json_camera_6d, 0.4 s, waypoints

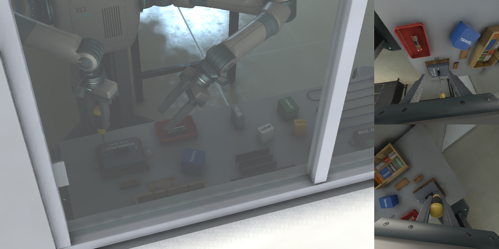R -258 -6 1808, 2 70 71, -89 -31 33, 29. L -66 -20 1884, -63 67 40, 29 67 -68, 70. Base. Camera 1446, -1 -71 -70
{"right": {"position": [-0.258, -0.006, 1.808], "rotation": [-0.456, 0.640, -0.619, -0.890, -0.313, 0.331], "gripper": 0.029}, "left": {"position": [-0.066, -0.020, 1.884], "rotation": [0.723, 0.316, 0.614, 0.285, 0.673, -0.682], "gripper": 0.070}, "base": [0.000, 0.000, 0.000]}

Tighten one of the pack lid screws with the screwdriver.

{"right": {"position": [-0.258, -0.011, 1.804], "rotation": [-0.772, 0.468, -0.430, -0.635, -0.542, 0.551], "gripper": 0.000}, "left": {"position": [-0.066, -0.020, 1.884], "rotation": [0.723, 0.317, 0.613, 0.285, 0.672, -0.683], "gripper": 0.070}, "base": [0.000, 0.000, 0.000]}
